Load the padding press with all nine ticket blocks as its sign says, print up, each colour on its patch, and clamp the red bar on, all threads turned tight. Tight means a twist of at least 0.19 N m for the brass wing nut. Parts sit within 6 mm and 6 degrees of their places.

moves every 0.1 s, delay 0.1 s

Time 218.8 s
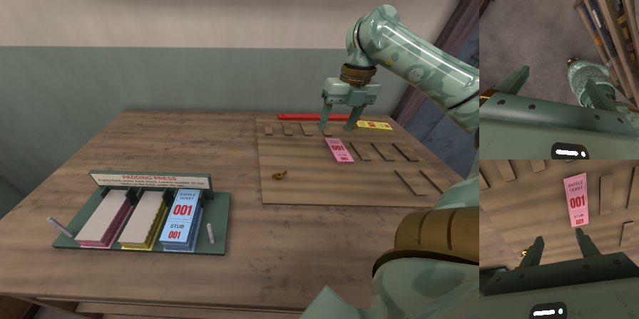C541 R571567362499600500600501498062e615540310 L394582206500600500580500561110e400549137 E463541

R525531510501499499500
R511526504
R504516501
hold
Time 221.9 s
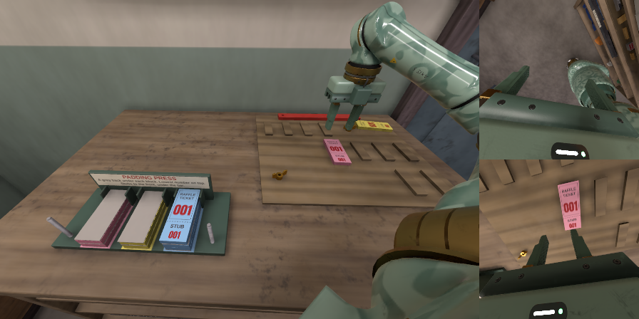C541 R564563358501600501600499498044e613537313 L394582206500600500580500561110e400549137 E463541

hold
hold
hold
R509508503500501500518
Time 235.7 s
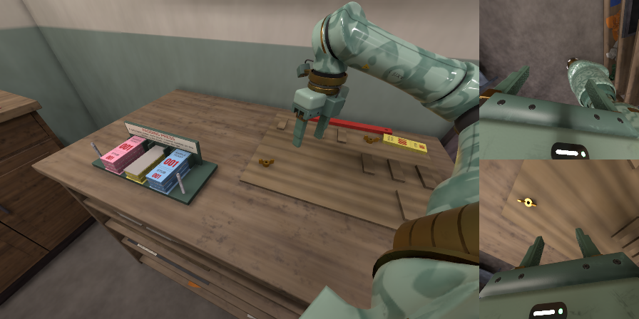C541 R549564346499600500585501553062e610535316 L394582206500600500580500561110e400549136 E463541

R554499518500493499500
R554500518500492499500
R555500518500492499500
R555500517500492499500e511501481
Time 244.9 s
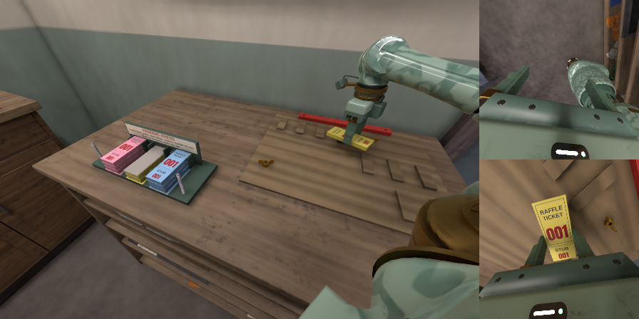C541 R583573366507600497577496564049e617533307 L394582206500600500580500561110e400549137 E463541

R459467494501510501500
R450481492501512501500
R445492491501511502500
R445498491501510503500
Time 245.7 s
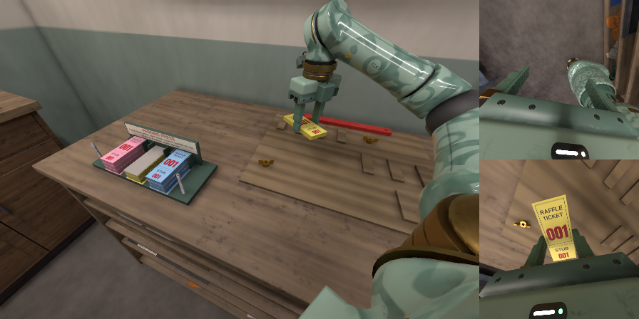C541 R539563358502600499592498540049e597536327 L394582206500600500580501561110e400549136 E463541

R445499491501506502500e466486520
R446499491501509502500e465487518
R445500491501511501500
R445499491500513501500
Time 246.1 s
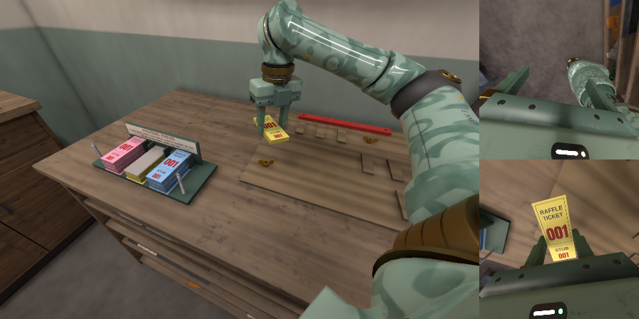C541 R515563353502600500596498528049e581530336 L394582206500600500580501561110e400549136 E463541

R445499491500515501500
R445500491501515501500
R445500491501515501500
R445500491500515502500
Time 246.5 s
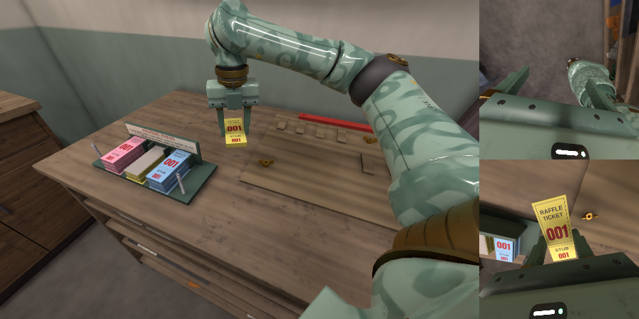C541 R491563349502600500600498506049e560526340 L394582206500600499580501561110e400549136 E463541

R446499491500514502500
R446500491501513501500e449496497
R445500491501513501500e447497493
R445500491501513501500e447498489
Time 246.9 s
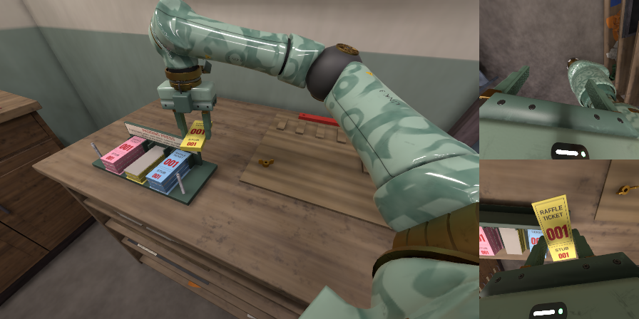C541 R467563344501600499599499485049e538523338 L394582206500600499580501561110e400549136 E463541

R445499491501512501500e446497484
R445500491500512501500
R447502492500511501500
R453511496501510501500
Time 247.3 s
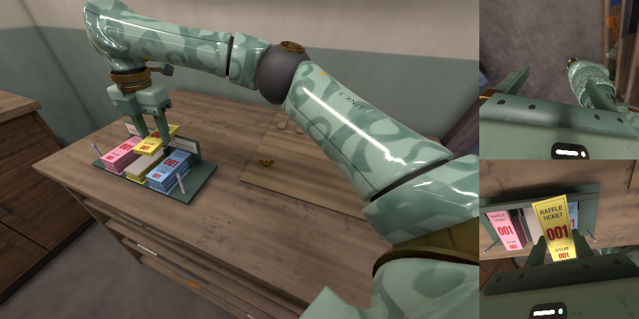C541 R444563340502600498595498468049e513521328 L394582206500600499580501561110e400548136 E463541

R462522500501509501500
R479528505501505501500
R495526507
R502515505
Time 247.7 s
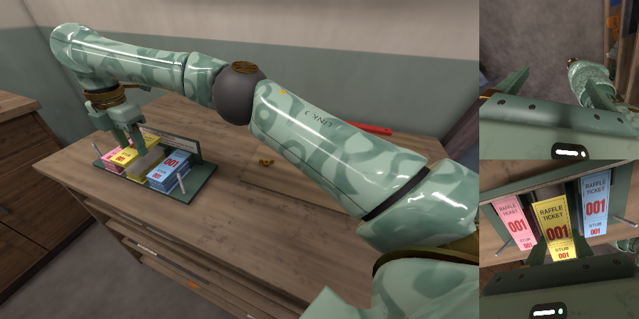C541 R433573340501600499592499460049e502527321 L395582206500600500580500561110e400549136 E463541

hold
hold
hold
R501500501
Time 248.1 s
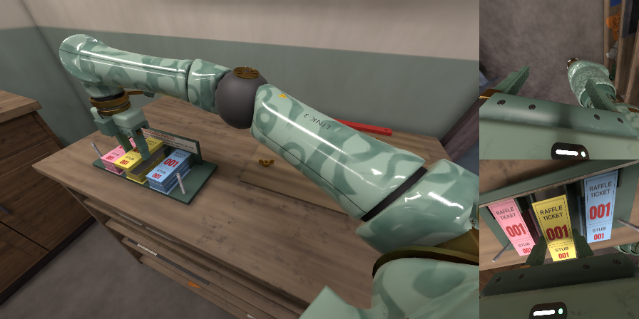C541 R434575341501600499592499461049e503528322 L394582206500600500580500561110e400549136 E463541

hold
R501501502
R502504506501501501500
R503508507
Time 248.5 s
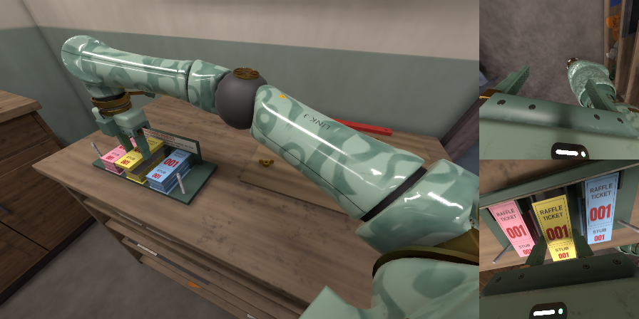C541 R434576342500600500592500460049e503529322 L394582206500600500580500561110e400549136 E463541

R503512505
R502513502
R501509500
R500505500500500500513
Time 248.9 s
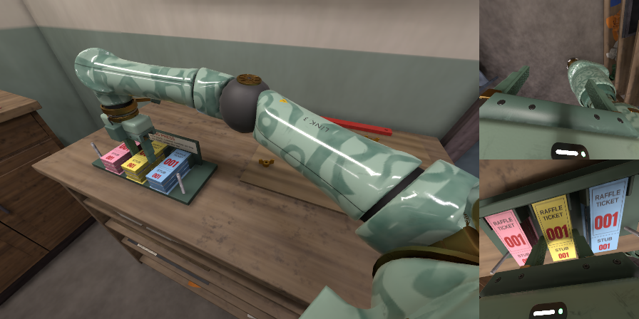C541 R435581344500600500592500460049e504532324 L394582206500600500580500561110e400549136 E463541

hold
R500501500
hold
R501494500
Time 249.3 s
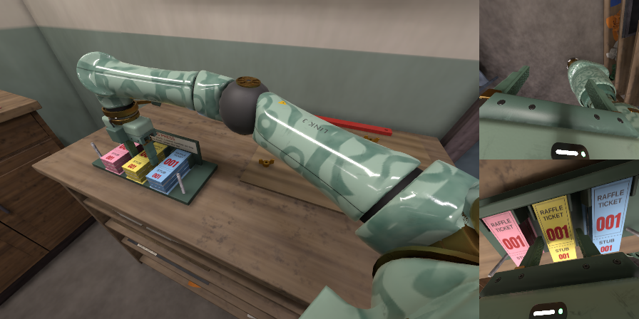C541 R434582344500600500592500460062e504532323 L394582206500600500580500561110e400549136 E463541

R501484500
R500474499
R500467499
R501467500
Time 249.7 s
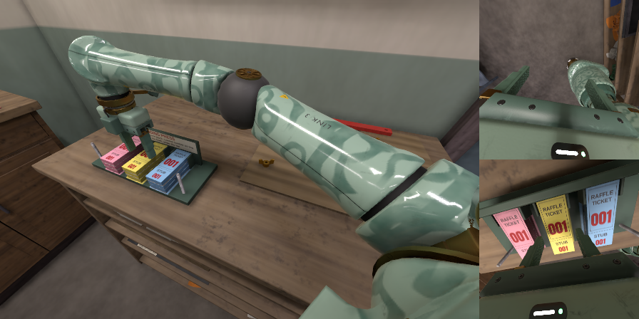C541 R434572344500600500592500460062e503527322 L394582206500600500580500561110e400549136 E463541

R501474500
R500484500
R500493499
hold
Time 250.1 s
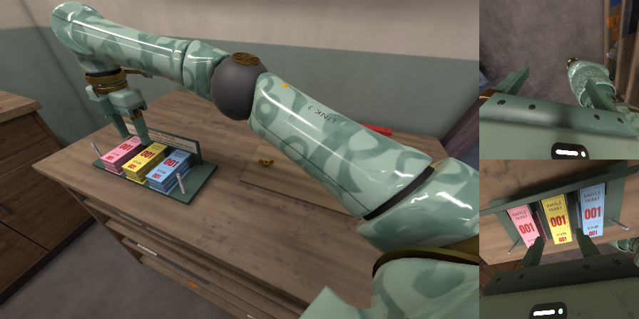C541 R434564344500600500592500460062e502523320 L394582206500600500580500561110e400549136 E463541

hold
hold
hold
R513499504500496500494
R528499509500493500500
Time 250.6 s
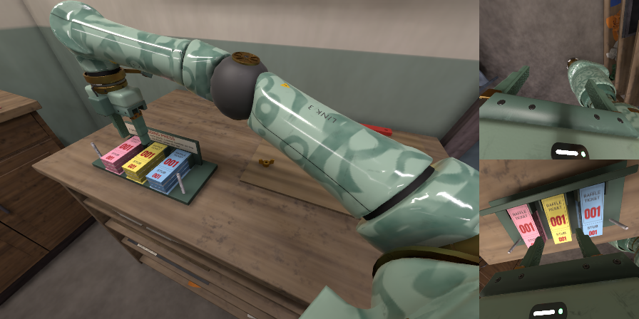C541 R437564344500600500592500462058e505523322 L395582206500600500580500561110e401549137 E463541

R541500513500490500500
R549500514499488500500
R552500515499487500500
R552500515499487500500e549510520
